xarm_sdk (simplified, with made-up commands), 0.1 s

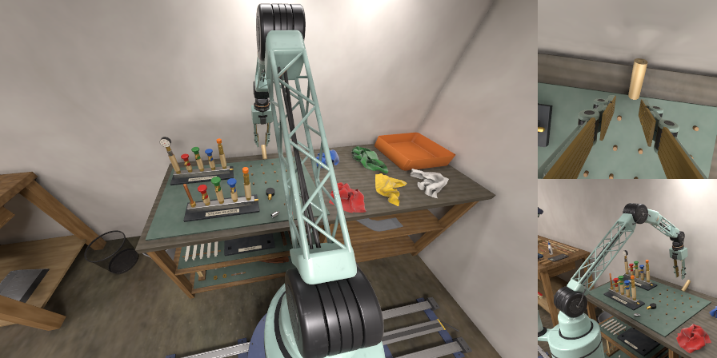R 813 -570 158, 9 -6 -99, -59 -81 -1, 46. Base. Head -45 41. Camera 40 150 766, 53 -53 -66, -71 -70 0
arm.set_servo_cartesian([813.2, -570.1, 158.3, -179.7, -6.1, -35.9])
arm.set_gripper_position(221)
base.move(0.0, 0.0, 0.0)
head.move(-45.4, 41.4)

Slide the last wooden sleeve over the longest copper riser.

arm.set_servo_cartesian([823.9, -594.8, 141.1, -180.1, -7.5, -36.1])
base.move(0.0, -0.1, 0.0)
